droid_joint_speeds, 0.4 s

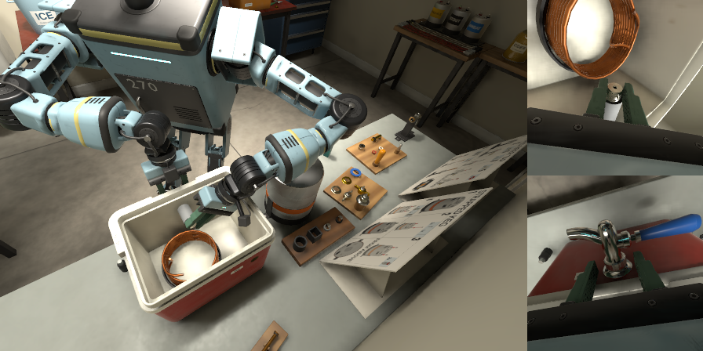R joints 107 -5 -97 97 74 -77 -120, 372 143 929, 17 15 -97, -70 71 -1, 52. L joints 69 73 -69 124 77 -35 -94, 445 224 920, 41 -60 -69, 46 -51 72, 22. Torso joints 457. Base. Camera 759 441 1542, -64 -9 -76, -20 98 6

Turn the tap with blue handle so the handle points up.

[0.38, 0.13, 0.36, 0.33, 0.41, -0.29, 0.12, 0.52, 0.00, 0.00, 0.00, 0.00, 0.00, 0.00, 0.00, 0.89, -0.001, 0.000, 0.000, 0.000]
